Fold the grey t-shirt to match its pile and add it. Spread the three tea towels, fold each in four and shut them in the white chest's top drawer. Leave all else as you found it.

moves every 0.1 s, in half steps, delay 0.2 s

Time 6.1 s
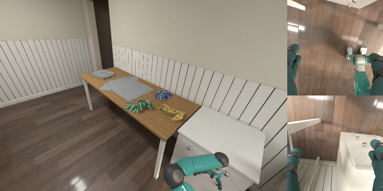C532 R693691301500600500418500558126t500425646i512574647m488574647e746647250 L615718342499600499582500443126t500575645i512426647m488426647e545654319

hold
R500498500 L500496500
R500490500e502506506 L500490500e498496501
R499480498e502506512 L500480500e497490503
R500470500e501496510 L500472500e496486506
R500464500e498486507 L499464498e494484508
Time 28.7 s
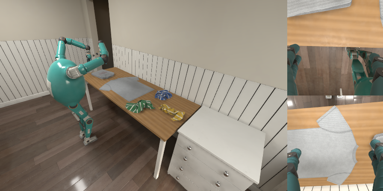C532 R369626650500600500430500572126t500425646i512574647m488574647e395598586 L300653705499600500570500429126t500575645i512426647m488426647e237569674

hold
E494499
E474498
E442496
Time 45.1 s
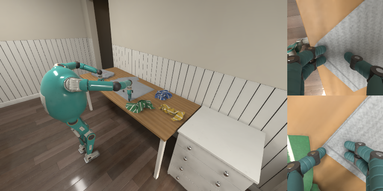C532 R465717567500600500499500600034t500474646i512525647m488525647e443637498 L357717634500600500583500556033t500526645i512475646m488475646e285635634

L500506500
L500508500
hold
L500506500
hold
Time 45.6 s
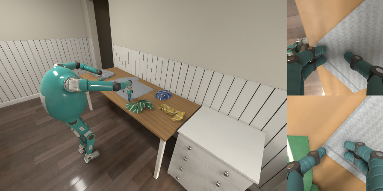C532 R465717568500600501499499600034t500474646i512524646m488524646e443637499 L357717634500600500583500556033t500526645i512475646m488475646e286636634

Ri500501501 Li500499501m500499501
Rm500501501
Ri500502501m500502501
hold
Rt500500499
Lt500501501
Ri500501500m500501500
Rt500506499i500496499m500496499 L500504500t500494498i500504499m500504499
Rt500512497i500491498m500491498 Lt500487496i500509498m500509498
Rt500518494i500487496m500487496 Lt500485495i500512497m500512497
Rt500518494i500485496m500485496 L500504500t500486495i500511497m500511497
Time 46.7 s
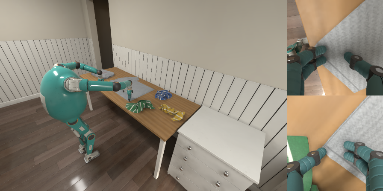C532 R465717568500600501499499600029t500477644i512523646m488523646e443637498 L357717634500600500583500556030t500524645i512477646m488477646e286636634

Rt500511496 Lt500491497i500509498m500509498
Rt500502501i500496500m500496500 L500502500t500498500i500504500m500504500
R500504500t500497503i500499502m500500502 L500504500t500502503i500500502m500500502
R500508500t500496503i500501502m500502502 L500506500t500504503i500498502m500498502
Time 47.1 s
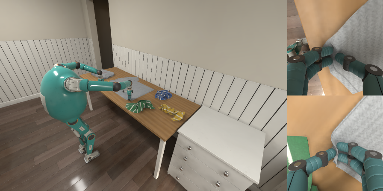C532 R465718567500600501499499600000t500493640i512510643m488510643e443637498 L357718634500600500583500556001t500508640i512490643m488490643e286636634

R499510499t500496503 L500508500t500504503i500497502
Rt500497502i500503502m500503502 L499510499m500498502
Rt500497502 Lt500503502m500497502
Rt500496502i500503502m500503502 Lt500503502i500497502
